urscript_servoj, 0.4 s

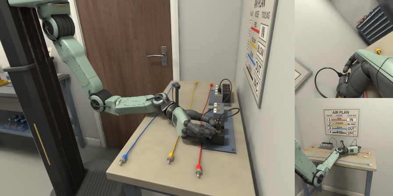R joints 23 20 82 -63 -38 146, 731 -397 56, 93 -33 -15, -34 -94 0, 7, tips 25 37 130, 24 73 132, 8 54 77, -13 51 68. Torso joints 573. Camera 573 -934 411, -10 91 -39, 99 7 -9
servoj([0.4044, 0.3525, 1.4230, -1.0969, -0.6713, 2.5520])
rq_move(239)
set_thumb([0.025, 0.037, 0.130])
set_index([0.024, 0.073, 0.132])
set_middle([0.008, 0.054, 0.077])
set_ring([-0.013, 0.051, 0.068])
set_torso([0.573])

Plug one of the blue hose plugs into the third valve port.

servoj([0.4610, 0.2344, 1.7460, -0.6815, -0.7690, 2.0372])
rq_move(223)
set_thumb([0.023, 0.033, 0.129])
set_index([0.023, 0.080, 0.131])
set_middle([0.008, 0.053, 0.089])
set_ring([-0.013, 0.049, 0.079])
